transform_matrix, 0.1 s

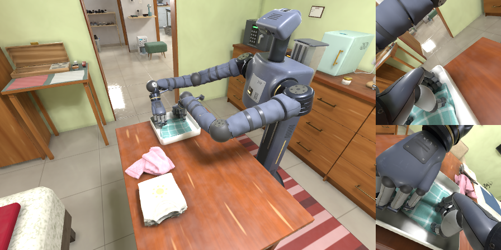R 596 -147 25, -1 1 -100, -18 98 1, 29, tips 15 25 124, 21 68 125, 4 68 125, -13 68 121, -28 71 109. L 471 -170 24, 0 0 -100, -18 98 0, 29, tips 15 -25 124, 21 -69 125, 4 -69 126, -12 -69 121, -28 -71 109. Base. Camera 635 767 679, -17 -78 -60, -98 21 0
right matrix: -0.984 -0.178 -0.008 0.596 -0.178 0.984 0.005 -0.147 0.007 0.006 -1.000 0.025; gripper: 0.029; thumb: 0.015 0.025 0.124; index: 0.021 0.068 0.125; middle: 0.004 0.068 0.125; ring: -0.013 0.068 0.121; little: -0.028 0.071 0.109
left matrix: -0.984 -0.181 -0.002 0.471 -0.181 0.984 0.005 -0.170 0.001 0.005 -1.000 0.024; gripper: 0.029; thumb: 0.015 -0.025 0.124; index: 0.021 -0.069 0.125; middle: 0.004 -0.069 0.126; ring: -0.012 -0.069 0.121; little: -0.028 -0.071 0.109
base: 0.000 0.000 0.000

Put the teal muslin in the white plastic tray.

right matrix: -0.984 -0.178 -0.007 0.596 -0.178 0.984 0.005 -0.147 0.006 0.006 -1.000 0.025; gripper: 0.018; thumb: 0.016 0.035 0.123; index: 0.021 0.065 0.125; middle: 0.004 0.067 0.125; ring: -0.013 0.064 0.121; little: -0.028 0.067 0.109
left matrix: -0.983 -0.181 -0.001 0.471 -0.181 0.983 0.004 -0.170 0.001 0.005 -1.000 0.025; little: -0.027 -0.071 0.110
base: 0.000 0.000 -0.001
